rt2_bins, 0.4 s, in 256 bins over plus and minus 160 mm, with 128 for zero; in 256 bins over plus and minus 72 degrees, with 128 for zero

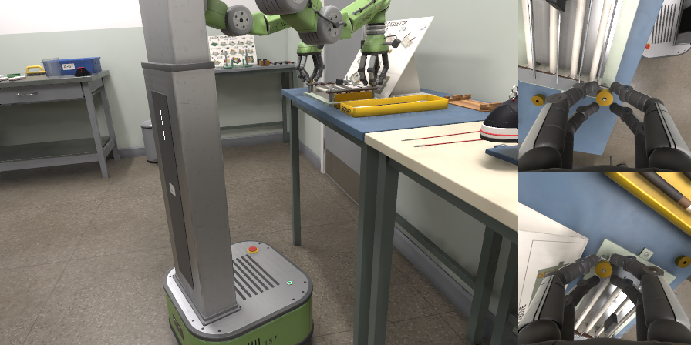R 546 -89 890, 0 0 -100, -99 -16 0, 16, tips 18 -16 147, 18 16 147, -18 16 147, -18 -16 147. L 483 180 890, 1 0 -100, -99 14 -1, 16, tips 18 16 147, 18 -16 147, -18 -16 147, -18 16 147. Base. Camera -446 -997 1055, 46 81 -35, 86 -51 -6

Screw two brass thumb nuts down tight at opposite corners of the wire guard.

0 128 128 128 128 128 219 222 128 128 128 128 128 128 128 128 128 128 128 128 128 128 128 128 128 219 223 128 128 128 128 128 128 128 128 128 128 128 128 128 128 128
